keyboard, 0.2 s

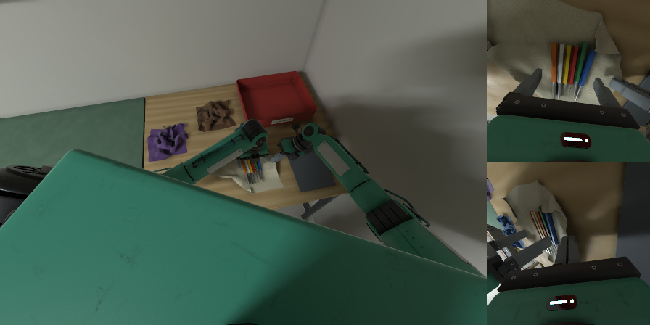R 135 752 409, -63 77 -13, 75 64 16, 2. L 34 734 387, -1 100 -1, 98 1 20, 100. Base. Head 18 62. Camera 779, 0 88 47, 100 0 0

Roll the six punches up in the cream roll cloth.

R> x1 L> a3 f8 w7
